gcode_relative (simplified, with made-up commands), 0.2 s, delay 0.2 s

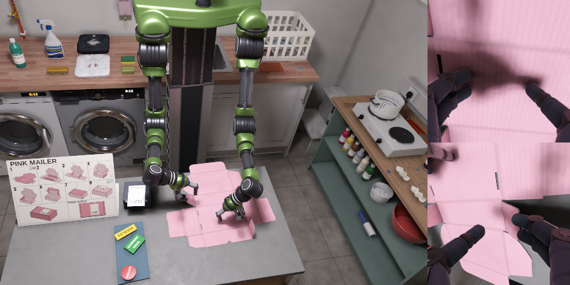R 476 -136 78, 5 46 -89, -10 -88 -46, 37, tips 0 -26 145, 12 25 146, -12 31 147. L 601 26 20, -4 2 -100, -5 -100 -1, 69, tips 0 43 145, 12 -44 147, -12 -42 147. Base. Camera 1364 -409 1354, -66 27 -70, 28 95 9

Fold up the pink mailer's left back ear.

T1 G91 G1 X0.7 Y18.9 Z-1.5 A-0.9 B0.2 C0.1 S30.2
T1 M100 (index) 0.0 2.1 -0.3
T2 G91 G1 X0.1 Y0.8 Z-0.1 A0.0 B0.0 C0.0 S73.3
T2 M100 (thumb) 0.0 1.0 0.8
